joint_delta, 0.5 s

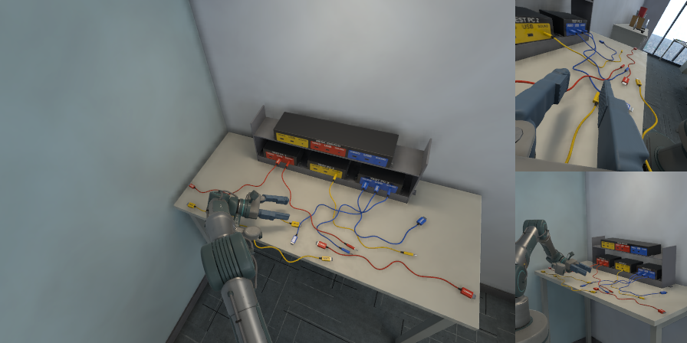R joints -42 62 68 -61 97 -42, 615 238 63, 28 -91 -30, -96 -28 -4, 50. Torso joints 26. Base. Camera 151 27 945, 54 34 -77, 38 -91 -13

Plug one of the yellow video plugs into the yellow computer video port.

R502533419585567485501 B500500500
